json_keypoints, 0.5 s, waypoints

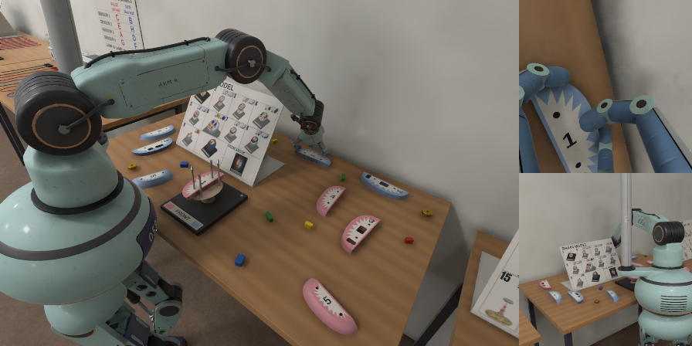R 638 447 38, 29 58 -76, 95 -5 32, 70, tips 0 -49 141, -15 -9 114, -53 31 147. Base. Camera 265 -513 598, 14 80 -58, 99 -14 4
{"arm": {"points": [603.1, 377.4, 130.1, 595.2, 448.9, 24.1, 680.1, 444.6, 52.9], "thumb": [0.0, -49.2, 141.0], "index": [-15.4, -9.3, 114.3], "middle": [-53.2, 31.0, 146.9]}, "base": [0.0, 0.0, 0.000]}

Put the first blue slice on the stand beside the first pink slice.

{"arm": {"points": [582.1, 335.3, 140.7, 562.2, 382.9, 23.4, 649.9, 383.7, 43.4], "thumb": [0.0, -49.8, 139.8], "index": [-15.8, -9.3, 115.0], "middle": [-53.6, 30.8, 146.8]}, "base": [-0.3, 0.3, 0.000]}
